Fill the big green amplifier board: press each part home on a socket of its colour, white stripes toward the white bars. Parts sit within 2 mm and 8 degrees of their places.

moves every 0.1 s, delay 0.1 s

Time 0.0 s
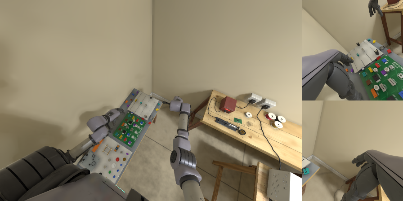C565 R548707337500600500550500587096t515488623i526605624m505606625r484606622l460602603e534634237 L436695302500600500450500413096t515512623i526395624m505394625r484394622l460398603e377631216 E529564

hold
E490500
E465500
E432500
E404500
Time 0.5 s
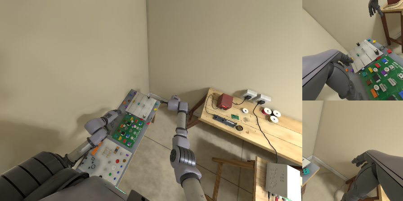C564 R544704342500600500545500589096t515488623i526605624m505606625r484606622l460602603e534631240 L433692301500600500455500411096t515512623i526395624m505394625r484394622l460398603e379628212 E525564

E392500
E401500
E427500
hold
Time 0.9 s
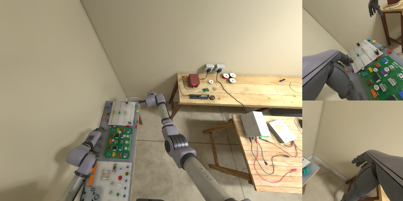C564 R495704353500600500504500600096t515488623i526605624m505606625r484606622l460602603e528632257 L411693270500600500496500400096t515512623i526395624m505394625r484394622l460398603e398629167 E498564

hold
hold
hold
hold
hold
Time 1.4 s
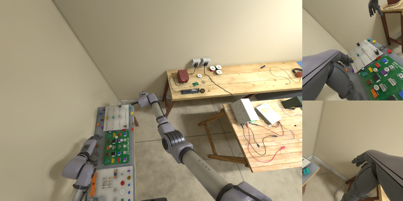C564 R480703349500600500490500600096t515488623i526605624m505606625r484606622l460602603e527631258 L409692255500600500510500400096t515512623i526395624m505394625r484394622l460398603e411628150 E494564

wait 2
Rr501492501l500499501
Rr503462496l504480506
Rr505438470l511449497
Rr504449450l512440470
Rr501476456l507462452
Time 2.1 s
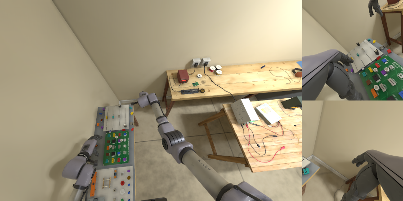C564 R480703349500600500490500600096t515488623i526605624m505606625r489551604l469562606e527631258 L409692255500600500510500400096t515512623i526395624m505394625r484394622l460398603e411628150 E494564

Rr500495478l502487465
Rr500499493l500499486
Rr500500495l500500495
Rt500503501i500497501m500497500r500501496l500501496 L500498503
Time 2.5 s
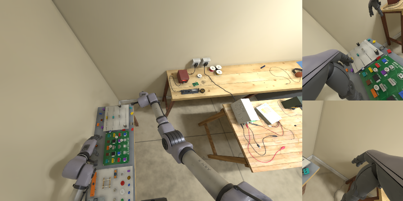C564 R480703349500600500490500600096t515488623i526605624m505606625r489539570l473536563e527631258 L409692255500600500510500400096t515512623i526395624m505394625r484394622l460398603e411628150 E494564

Rt500507501i499493501m500493500 L500495508500500501500
Rt500509501i499491501m500490500 L500491515501499502500
Rt500510500i499490500m500489500 L501488520501499503500
Rt500510500i499491500m500490500 L502483525501499503500
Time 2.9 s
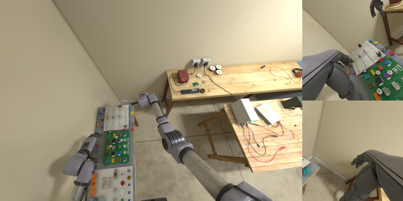C564 R480703348500600500490500600083t515498624i525595626m505596625r489540566l473537559e527631258 L409688261497600501511501401096t515512623i526395624m505394625r484394622l460398603e414633155 E494564

Rt500511500i499490500m500490500 L502478530501498503500
Rt500511500i499490500m500490500 L503473533501498503500
Rt500511500i499490500m500489500 L505469534501498503500
Rt500511500i499490500m500489500 L506466533
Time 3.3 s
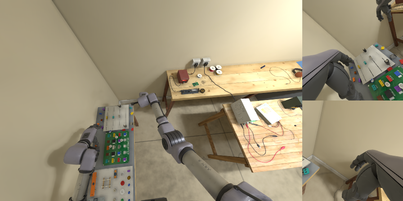C564 R480703349500600500490500600056t515511624i524582626m505582625r489540566l473537559e527631258 L410677275493600502514503401096t515512623i526395624m505394625r484394622l460398603e421643170 E494564

Rt500510500i499490500m500489500 L507464530501499501500
Rt500509500i499495500m500495500 L508461527
Rt500502500i499495500m500495500 L510461525501500501500
Rt500503500 L511460522501501500500
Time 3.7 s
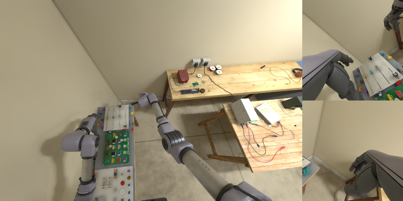C564 R480703349500600500490500600037t515522624i523573626m505573625r489540566l473537559e527631258 L413662286492600503515505401096t515512623i526395624m505394625r484394622l460398603e427649185 E494564

Rt500505499i500495499m500497499r500500499 L512460518
Rt501521495i499488497m500490497r500500497l500501498 L512463515500502499500
Rt500501500i500500499m500499500r500500499l500501500 L512467512
Ri500504501m500502501r500500501l500500501 L510472508500502499500
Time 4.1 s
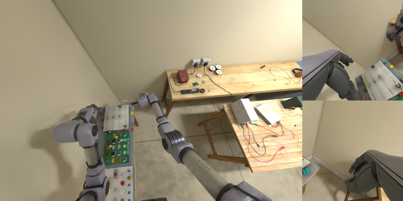C564 R480703349500600500490500600016t516534622i522564624m505565624r489540564l473538558e527631258 L419643294493600505512505401096t515512623i526395624m505394625r484394622l460398603e438651211 E494564

L508480505500502499500
Rt500496501 L505487502500501499500
L503493501
hold
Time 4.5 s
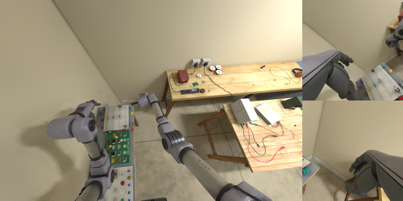C564 R480703349500600500490500600030t515524624i523570626m505569625r489540566l473538560e527631258 L422637295494600505511505401096t515512623i526395624m505394625r484394622l460398603e441650219 E494564

hold
hold
R500502500 L500503500
R500509500e500509500 L500509500e499509499
R500517500e500518500 L500517500e498518500
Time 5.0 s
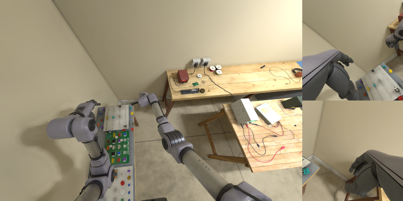C564 R480704349500600500490500600031t515524624i523570626m505569625r489540566l473538560e527632258 L422638295494600505511505401096t515512623i526395624m505394625r484394622l460398603e442652219 E494564

R500522499e500521500 L500522500e499522499
R500522500e500519502 L500522500e500521497
R500520501e500519501 L500520500e500520499
R500513500e499519498 L500513500e499516503
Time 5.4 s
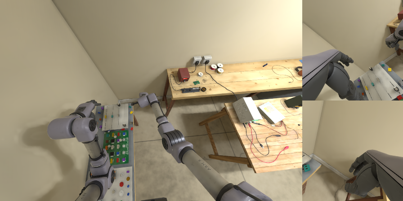C565 R480707349500600500490500600031t515524624i523570626m505569625r489540566l473538560e527635259 L421641295495600505510505401096t515512623i526395624m505394625r484394622l460398603e441655218 E494564

hold
hold
hold
hold
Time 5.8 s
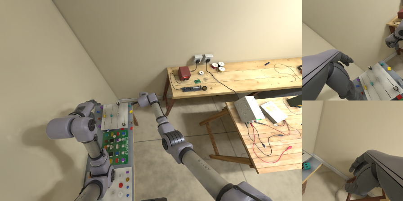C565 R477706350500600500490500599031t515524624i523570626m505569625r489540566l473538560e524633259 L419639297494600505511505401096t515512623i526395624m505394625r484394622l460398603e439653220 E494564

hold
R500500501
R502500502501501500500
R505500504502502500500
